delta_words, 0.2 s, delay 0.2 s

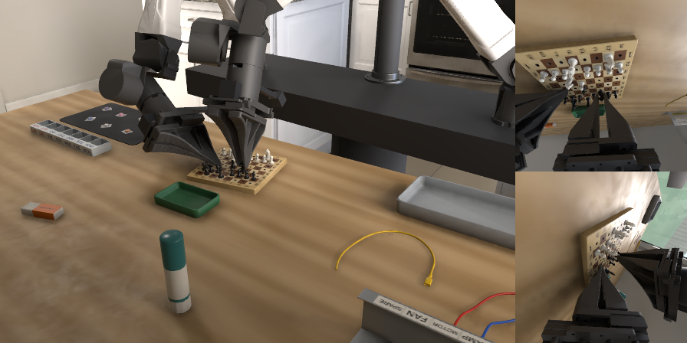R -86 361 784, 55 51 -66, 48 -84 -25, 0. L -34 347 747, -17 86 -47, 91 -5 -42, 10. Camera 1159, -1 44 90, 100 3 0

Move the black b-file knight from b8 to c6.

R right 0 tipaway 0 L down 4 tipaway 0 close 10
